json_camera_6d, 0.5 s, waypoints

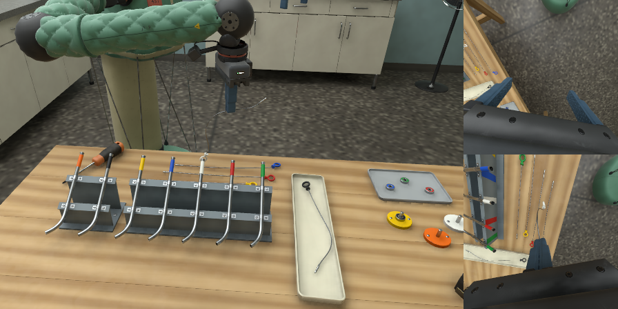R -3 -116 862, -3 83 55, -33 -53 78, 0. L 188 -457 1058, -2 84 54, 62 -42 67, 110. Camera 568, 2 -84 -54
{"right": {"position": [-0.003, -0.116, 0.862], "rotation": [-0.943, 0.158, -0.291, -0.330, -0.532, 0.780], "gripper": 0.000}, "left": {"position": [0.188, -0.457, 1.058], "rotation": [-0.786, -0.351, 0.509, 0.618, -0.416, 0.667], "gripper": 0.110}}

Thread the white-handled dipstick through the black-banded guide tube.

{"right": {"position": [-0.033, -0.118, 0.860], "rotation": [-0.989, 0.013, -0.150, -0.120, -0.668, 0.735], "gripper": 0.000}, "left": {"position": [0.188, -0.457, 1.058], "rotation": [-0.786, -0.350, 0.510, 0.618, -0.416, 0.668], "gripper": 0.110}}
